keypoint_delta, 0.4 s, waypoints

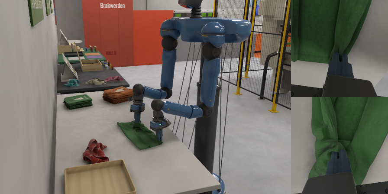R -58 730 1708, -4 100 0, -66 -3 -75, 3. L 84 766 1516, 7 100 4, 86 -9 50, 4. Base. Camera 800, 0 31 95, 100 0 0

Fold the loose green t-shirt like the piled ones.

R476521482524497514528501523 L489507495507498502515499507 B500500500
